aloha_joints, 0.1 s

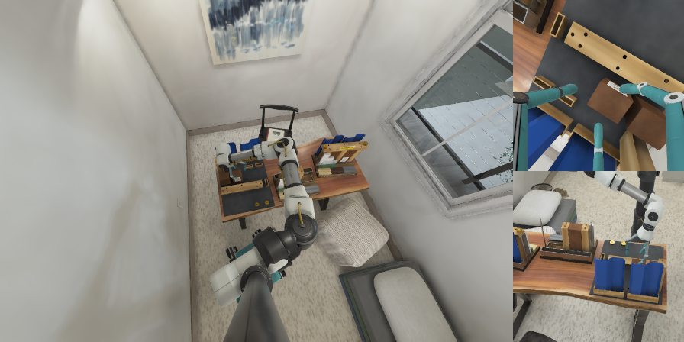R joints 80 33 -108 92 78 -80 -9, 577 -204 902, -7 -20 -98, 32 92 -21, 79, tips 0 -46 199, 39 23 199, -40 23 199. Torso joints 506. Base. Camera 33 -38 2011, 39 -23 -89, -50 -86 0
[1.400, 0.576, -1.877, 1.600, 1.367, -1.392, -0.149, 0.45, 0.000, -0.046, 0.199, 0.039, 0.023, 0.199, -0.040, 0.023, 0.199, 0.506, 0.000, 0.000, 0.000]

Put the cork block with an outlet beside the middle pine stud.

[1.373, 0.541, -1.878, 1.548, 1.351, -1.367, -0.157, 0.45, 0.000, -0.046, 0.199, 0.040, 0.023, 0.199, -0.040, 0.023, 0.199, 0.506, 0.000, 0.000, 0.000]
